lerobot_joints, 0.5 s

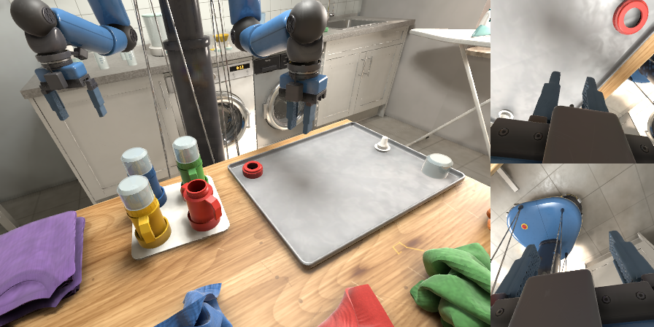R joints 9 -21 133 0 -112 -9, 289 -250 182, 0 0 -100, 0 -100 0, 94. L joints 18 -3 110 0 -106 -62, 394 318 138, 0 0 -100, -69 -72 0, 32. Torso joints 808. Base. Camera 928 167 423, -81 1 -58, 7 100 -7
{"right_j1.pos": 9.4, "right_j2.pos": -21.2, "right_j3.pos": 133.2, "right_j4.pos": 0.0, "right_j5.pos": -112.0, "right_j6.pos": -9.3, "right_grip.pos": 100, "left_j1.pos": 18.2, "left_j2.pos": -3.4, "left_j3.pos": 109.7, "left_j4.pos": 0.2, "left_j5.pos": -106.3, "left_j6.pos": -62.0, "left_grip.pos": 34, "t1.pos": 807.8, "forward.pos": 0.0, "left.pos": 0.0, "turn_left.pos": 0.0}

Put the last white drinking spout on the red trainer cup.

{"right_j1.pos": 9.3, "right_j2.pos": -21.2, "right_j3.pos": 133.2, "right_j4.pos": 0.0, "right_j5.pos": -112.0, "right_j6.pos": -9.3, "right_grip.pos": 100, "left_j1.pos": 36.5, "left_j2.pos": 1.6, "left_j3.pos": 99.7, "left_j4.pos": -0.4, "left_j5.pos": -101.4, "left_j6.pos": -68.7, "left_grip.pos": 34, "t1.pos": 807.8, "forward.pos": 0.0, "left.pos": 0.1, "turn_left.pos": 0.0}
